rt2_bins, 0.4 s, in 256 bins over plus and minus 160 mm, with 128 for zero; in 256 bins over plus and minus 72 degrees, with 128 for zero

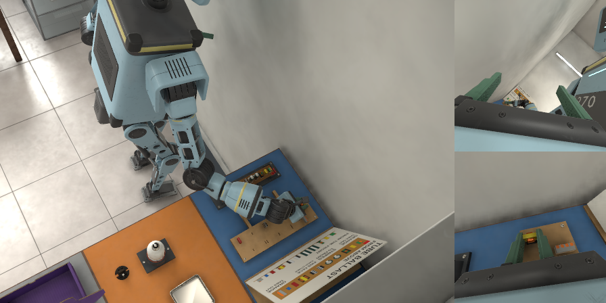R 412 -655 833, 77 13 -63, 16 -99 0, 25. L 253 93 1030, 45 -75 49, -83 -14 54, 110. Base. Camera -294 -1039 2464, 28 38 -88, 92 -38 13

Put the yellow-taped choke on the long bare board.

0 127 129 136 128 128 128 255 128 128 128 128 128 128 0 128 128 128
